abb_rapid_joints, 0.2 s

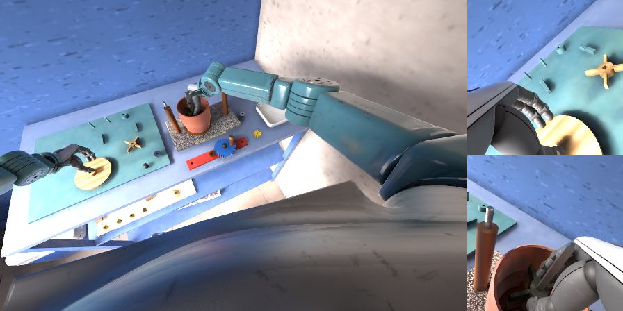R joints 69 8 -80 53 56 -41 43, 619 8 125, -6 28 -96, 98 21 0, 26, tips 15 26 124, 24 66 125, 6 67 125. L joints 70 66 -103 85 42 -28 66, 504 437 66, 1 -5 -100, -98 -19 0, 38, tips 14 -20 124, 24 -73 126, 6 -73 125. Torso joints 406. Base. Camera 100 -17 624, 46 -13 -88, -27 -96 0
T_ROB_R: MoveAbsJ [69.2,8.1,-80.4,52.6,56.3,-41.1,43.5], vmax, fine, tool0;
T_ROB_R: g_MoveTo 25.8;
T_ROB_R: Set_thumb [15.3,25.8,124.3];
T_ROB_R: Set_index [23.7,66.5,125.3];
T_ROB_R: Set_middle [6.3,66.6,125.4];
T_ROB_L: MoveAbsJ [70.3,65.7,-103.1,85.0,42.0,-27.7,66.1], vmax, fine, tool0;
T_ROB_L: g_MoveTo 38.0;
T_ROB_L: Set_thumb [14.3,-20.1,123.8];
T_ROB_L: Set_index [24.3,-73.5,125.5];
T_ROB_L: Set_middle [6.0,-72.7,125.0];
Set_torso [406.3];
Set_base [0.0,0.0,0.0];

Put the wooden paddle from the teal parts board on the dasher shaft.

T_ROB_R: g_MoveTo 8.8;
T_ROB_R: Set_thumb [16.3,39.3,121.3];
T_ROB_R: Set_index [22.7,61.0,124.4];
T_ROB_R: Set_middle [6.6,60.8,123.5];
T_ROB_L: MoveAbsJ [70.9,60.5,-101.4,82.1,46.2,-27.8,65.9], vmax, fine, tool0;
T_ROB_L: g_MoveTo 38.5;
T_ROB_L: Set_thumb [15.4,-20.0,124.0];
T_ROB_L: Set_index [23.4,-73.8,125.2];
T_ROB_L: Set_middle [5.9,-73.8,125.0];
Set_base [-0.1,0.1,0.0];
